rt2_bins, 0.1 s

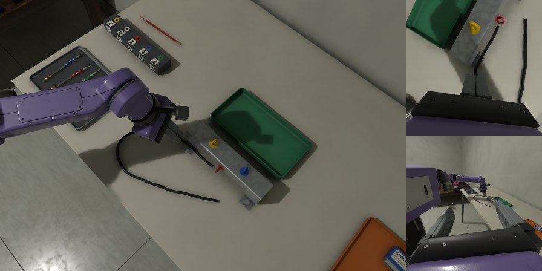R 458 -108 1113, -27 96 -8, 91 28 29, 94. L 427 616 852, 42 -1 -91, -45 -87 -20, 6. Camera 446 300 1516, 7 42 -90, 100 -7 4

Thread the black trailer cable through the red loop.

0 128 128 128 128 128 128 0 129 127 129 128 128 128 246
